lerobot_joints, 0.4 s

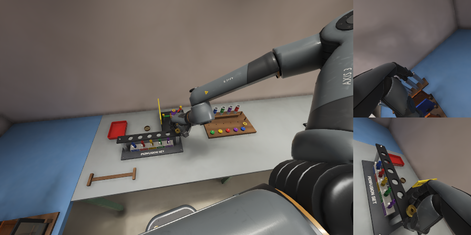R joints 112 72 -129 122 -129 24 -110, 473 -137 147, 2 1 -100, 88 47 2, 34, tips 17 22 124, 26 72 125, 6 72 125, -13 40 66. L joints 35 141 -62 111 -92 52 -100, 349 602 287, 0 0 -100, -23 -97 0, 96, tips 17 13 122, 29 -106 123, 6 -107 125, -18 -107 121. Torso joints 659. Base. Head -17 48. Camera 126 -23 652, 64 -20 -74, -30 -95 0
{"right_j1.pos": 112.0, "right_j2.pos": 72.2, "right_j3.pos": -128.8, "right_j4.pos": 122.4, "right_j5.pos": -128.9, "right_j6.pos": 24.3, "right_j7.pos": -109.8, "right_grip.pos": 35, "right_thumb_x.pos": 17.0, "right_thumb_y.pos": 21.8, "right_thumb_z.pos": 124.0, "right_index_x.pos": 25.8, "right_index_y.pos": 72.1, "right_index_z.pos": 125.1, "right_middle_x.pos": 5.6, "right_middle_y.pos": 71.7, "right_middle_z.pos": 124.6, "right_ring_x.pos": -13.1, "right_ring_y.pos": 40.1, "right_ring_z.pos": 66.2, "left_j1.pos": 35.0, "left_j2.pos": 141.1, "left_j3.pos": -61.9, "left_j4.pos": 111.1, "left_j5.pos": -91.6, "left_j6.pos": 52.1, "left_j7.pos": -100.5, "left_grip.pos": 100, "left_thumb_x.pos": 16.9, "left_thumb_y.pos": 12.7, "left_thumb_z.pos": 122.0, "left_index_x.pos": 29.1, "left_index_y.pos": -106.0, "left_index_z.pos": 123.5, "left_middle_x.pos": 5.6, "left_middle_y.pos": -106.9, "left_middle_z.pos": 124.6, "left_ring_x.pos": -18.0, "left_ring_y.pos": -107.0, "left_ring_z.pos": 121.0, "t1.pos": 658.7, "forward.pos": 0.0, "left.pos": 0.0, "turn_left.pos": 0.0, "pan.pos": -17.3, "tilt.pos": 47.8}

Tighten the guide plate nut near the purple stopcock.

{"right_j1.pos": 111.9, "right_j2.pos": 72.0, "right_j3.pos": -128.7, "right_j4.pos": 122.2, "right_j5.pos": -128.8, "right_j6.pos": 24.4, "right_j7.pos": -109.6, "right_grip.pos": 21, "right_thumb_x.pos": 17.0, "right_thumb_y.pos": 27.8, "right_thumb_z.pos": 124.0, "right_index_x.pos": 24.7, "right_index_y.pos": 63.9, "right_index_z.pos": 125.1, "right_middle_x.pos": 5.6, "right_middle_y.pos": 66.7, "right_middle_z.pos": 124.6, "right_ring_x.pos": -13.4, "right_ring_y.pos": 40.7, "right_ring_z.pos": 65.7, "left_j1.pos": 35.0, "left_j2.pos": 141.1, "left_j3.pos": -61.9, "left_j4.pos": 111.0, "left_j5.pos": -91.6, "left_j6.pos": 52.1, "left_j7.pos": -100.6, "left_grip.pos": 100, "left_thumb_x.pos": 16.8, "left_thumb_y.pos": 12.6, "left_thumb_z.pos": 122.0, "left_index_x.pos": 29.1, "left_index_y.pos": -106.0, "left_index_z.pos": 123.5, "left_middle_x.pos": 5.6, "left_middle_y.pos": -106.9, "left_middle_z.pos": 124.6, "left_ring_x.pos": -18.0, "left_ring_y.pos": -107.0, "left_ring_z.pos": 121.0, "t1.pos": 658.7, "forward.pos": 0.0, "left.pos": 0.0, "turn_left.pos": 0.0, "pan.pos": -17.3, "tilt.pos": 47.8}
